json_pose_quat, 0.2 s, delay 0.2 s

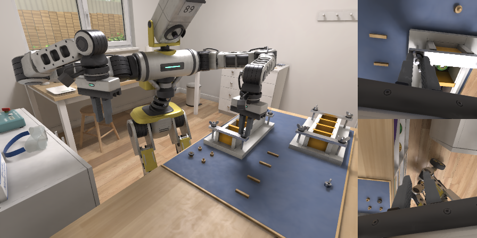R 330 -350 201, 0 0 -100, -78 -62 0, 22. L 474 96 102, 0 0 -100, -98 -20 0, 15. Base. Camera 904 -432 452, -78 46 -42, 50 86 1
{"right": {"position": [0.330, -0.350, 0.201], "rotation": [0.001, -0.901, 0.434, 0.000], "gripper": 0.022}, "left": {"position": [0.474, 0.096, 0.102], "rotation": [0.001, -0.776, 0.631, 0.001], "gripper": 0.015}, "base": [0.000, 0.000, 0.000]}

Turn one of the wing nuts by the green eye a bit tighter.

{"left": {"position": [0.473, 0.096, 0.103], "rotation": [0.001, -0.700, 0.714, 0.001], "gripper": 0.000}}
